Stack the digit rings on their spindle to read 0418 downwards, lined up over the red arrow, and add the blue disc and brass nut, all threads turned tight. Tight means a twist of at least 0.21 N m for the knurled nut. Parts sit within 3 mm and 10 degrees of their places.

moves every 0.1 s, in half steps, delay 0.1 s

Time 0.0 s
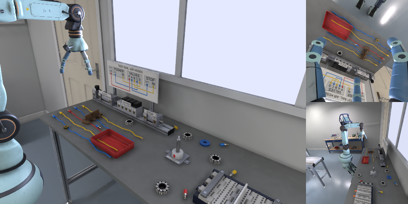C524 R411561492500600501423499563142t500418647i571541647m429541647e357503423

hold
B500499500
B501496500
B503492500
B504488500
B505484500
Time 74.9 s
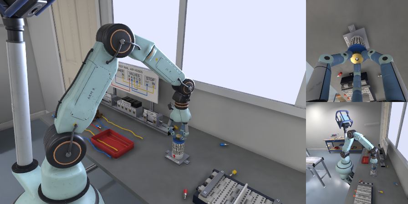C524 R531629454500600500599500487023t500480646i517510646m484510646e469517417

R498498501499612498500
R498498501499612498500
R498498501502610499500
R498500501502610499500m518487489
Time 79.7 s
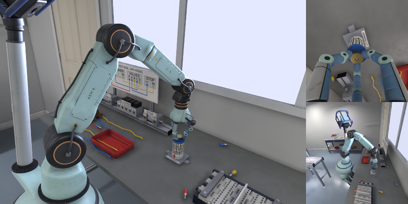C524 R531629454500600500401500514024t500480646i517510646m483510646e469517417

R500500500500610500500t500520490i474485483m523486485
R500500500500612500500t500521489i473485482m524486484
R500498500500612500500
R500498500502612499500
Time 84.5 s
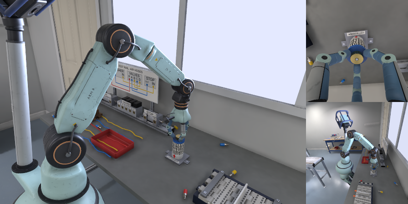C524 R531629454500600500471500596033t500476646i521512647m479512646e469517417

R500500500501432502500t500504500i496498500m504498500
Rt500504500i496498500m504498500
R500500500t500501500i499499500m501499500
Rt500508496i489493494m510494494
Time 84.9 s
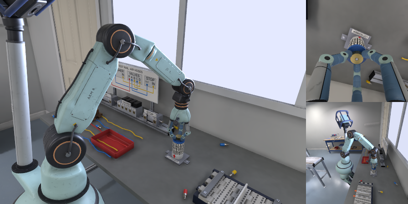C524 R531629454500600500435500576026t500479647i518511647m481511647e469517417

R500500500500508500500t500516492i480488488m520488488
R500500500499548498500t500521489i474484482m526485483
R500500500499592498500i475485483m525486484
R500500500500614500500
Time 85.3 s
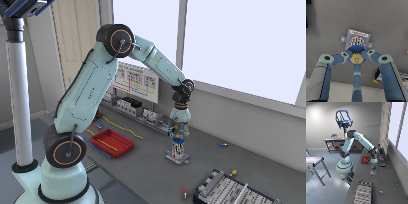C524 R531629454500600500456501590023t500480646i517509646m483510646e469517417

R500498500502618499500
R500498500501618497500i475486484
R500500500500618500500
R500498500500618500500
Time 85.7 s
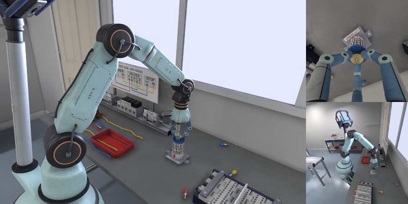C524 R531629454501600500540500592023t500480646i517509646m483510646e469517417

R500498500500618500500
R500500500501616497500
R500500500501614497500
R498498501500596500500
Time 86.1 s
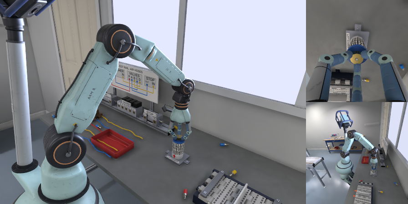C524 R531629454501600500596500527023t500480646i517509646m484510646e469517417

R500498500500578500500m523484484
R500500500500570500500
R498498501502568499500
R498498501499566498500
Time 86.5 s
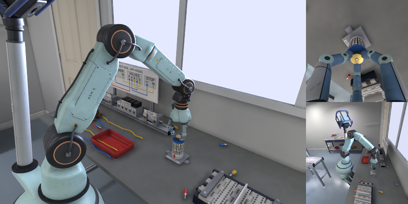C524 R531629454500600500595500469023t500481646i517509646m483510646e469517417

R498500501499566498500
R498498501500566500500i474487483
R500498500500566500500
R500500500500566500500
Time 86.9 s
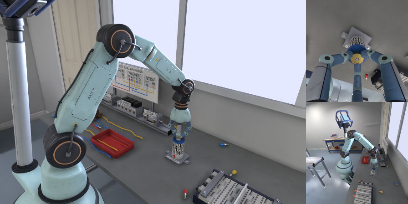C524 R531629454500600500569500428023t500481646i517509646m484511646e469517417

R498498501502564499500
R500498500502550499500t500519490i473489483m522482484
R500500500500498500500
Ri471491483m520480485
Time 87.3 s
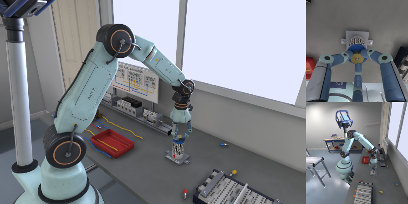C524 R531629454500600500537500407023t500481646i518507646m485512645e469517417

hold
hold
hold
R500500500500512500500
R500500500500524500500
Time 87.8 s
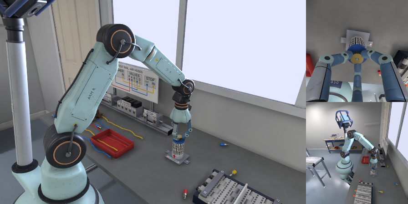C524 R531629454500600500544500410023t500481646i517509646m484511646e469517417

R500500500500528500500
R500500500500526500500
R500500500500518500500
Ri471491483m520480484
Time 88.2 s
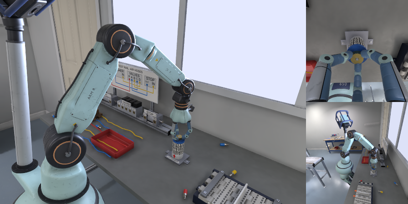C524 R531629454500600500528500404023t500481646i518508646m485512646e469517417

hold
Ri470492483m519479484
hold
R500500500500508500500
R500500500500514500500
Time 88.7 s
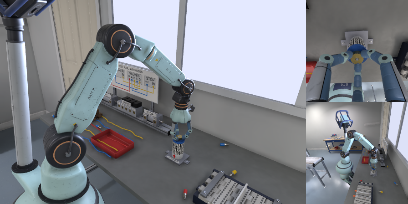C524 R531629454500600500526500404023t500480646i518508646m485512646e469517417

R500500500500514500500
R500500500500514500500t501519490i470493483m519478485
hold
hold
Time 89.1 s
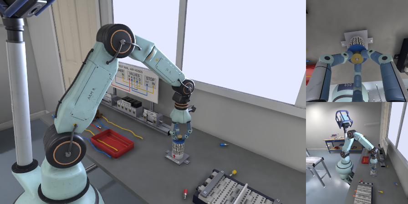C524 R531629454500600500518500402023t500480646i518508646m485511646e469517417

Rt501515493i478491488m517486489
Rt500505498i491498497m505494497
Rt500499500i501501500m499500500
Rt500497500i502502500m497501500
Rt500495500i503503500m496502500
Rt500491500i507506500m491503500
Rt500493500i506505500
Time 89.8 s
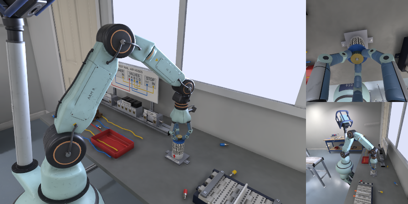C524 R531629454500600500516500401030t500477646i521510646m482513646e469517417

Ri504504500m494501500
R500496500
R500484500i500501500
R497466499t500500501m500500501
